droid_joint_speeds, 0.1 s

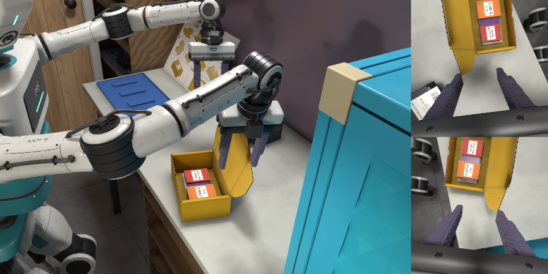R joints 105 23 -93 48 111 -98 -63, 595 -184 237, -4 21 -98, 100 1 -4, 66. L joints 102 19 -86 48 105 -99 -57, 597 142 229, -4 -21 -98, -100 -1 4, 67. Torso joints 326. Base. Camera 372 -853 780, 17 81 -56, 98 -19 2

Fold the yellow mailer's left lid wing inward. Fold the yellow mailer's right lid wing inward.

[-0.32, -0.25, -0.01, -0.42, -0.13, 0.22, -0.24, 0.48, -0.27, -0.19, 0.00, -0.23, -0.14, 0.23, -0.12, 0.48, -0.001, 0.000, 0.000, 0.00]
